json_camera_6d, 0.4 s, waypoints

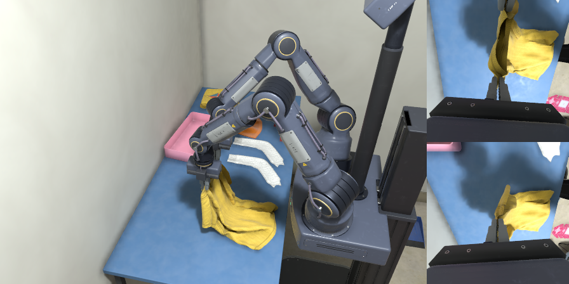R 10 70 1452, -2 83 56, 96 17 -21, 3. L -29 156 1342, 2 74 68, 96 16 -21, 4. Base. Camera 1159, -3 -80 -60
{"right": {"position": [0.010, 0.070, 1.452], "rotation": [0.267, -0.534, 0.802, 0.963, 0.168, -0.209], "gripper": 0.003}, "left": {"position": [-0.029, 0.156, 1.342], "rotation": [0.262, -0.658, 0.706, 0.965, 0.161, -0.208], "gripper": 0.004}, "base": [0.000, 0.000, 0.000]}

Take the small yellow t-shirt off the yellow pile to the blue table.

{"right": {"position": [-0.101, 0.138, 1.543], "rotation": [0.266, -0.531, 0.804, 0.962, 0.205, -0.182], "gripper": 0.001}, "left": {"position": [-0.139, 0.224, 1.433], "rotation": [0.273, -0.656, 0.704, 0.962, 0.202, -0.184], "gripper": 0.001}, "base": [0.000, 0.000, 0.000]}
